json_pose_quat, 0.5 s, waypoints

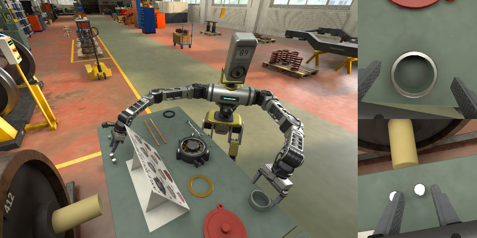R 550 -635 81, 35 -38 -86, -72 -69 0, 40. L 643 169 94, 17 -26 -95, -83 -55 0, 103. Base. Camera 1127 -95 774, -79 -19 -58, -24 97 0
{"right": {"position": [0.550, -0.635, 0.081], "rotation": [0.107, 0.886, -0.379, 0.245], "gripper": 0.040}, "left": {"position": [0.643, 0.169, 0.094], "rotation": [0.073, 0.871, -0.467, 0.138], "gripper": 0.103}, "base": [0.000, 0.000, 0.000]}

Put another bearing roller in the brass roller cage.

{"right": {"position": [0.561, -0.649, 0.060]}, "left": {"position": [0.643, 0.170, 0.094]}}
